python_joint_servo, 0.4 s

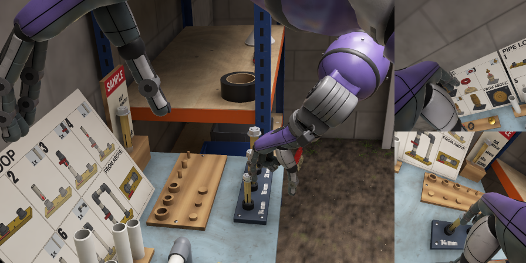R joints 81 96 -78 141 -144 78 -78, 354 -383 89, 0 0 -100, 71 -70 0, 49, tips 15 2 124, 16 90 126, 6 43 74, -10 40 66. L joints 141 11 -78 62 -104 94 -130, 602 3 448, 0 0 -100, -100 0 0, 96, tips 15 12 123, 21 -106 124, 4 -106 125, -13 -107 122. Torso joints 434. Base. Camera 527 355 597, -4 -89 -45, -99 8 -7
right.servo_j([1.417, 1.668, -1.368, 2.462, -2.512, 1.368, -1.358])
right.gripper.move(0.049)
right.move_thumb(0.015, 0.002, 0.124)
right.move_index(0.016, 0.090, 0.126)
right.move_middle(0.006, 0.043, 0.074)
right.move_ring(-0.010, 0.040, 0.066)
left.servo_j([2.468, 0.184, -1.353, 1.090, -1.823, 1.642, -2.264])
left.gripper.move(0.096)
left.move_thumb(0.015, 0.012, 0.123)
left.move_index(0.021, -0.106, 0.124)
left.move_middle(0.004, -0.106, 0.125)
left.move_ring(-0.013, -0.107, 0.122)
torso.move(0.434)
base.move(0.000, 0.000, 0.000)

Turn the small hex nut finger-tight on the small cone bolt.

right.servo_j([1.420, 1.643, -1.359, 2.448, -2.504, 1.382, -1.363])
right.gripper.move(0.051)
right.move_thumb(0.016, 0.002, 0.124)
right.move_index(0.016, 0.093, 0.125)
right.move_middle(0.006, 0.044, 0.074)
left.servo_j([2.468, 0.183, -1.353, 1.088, -1.823, 1.641, -2.265])
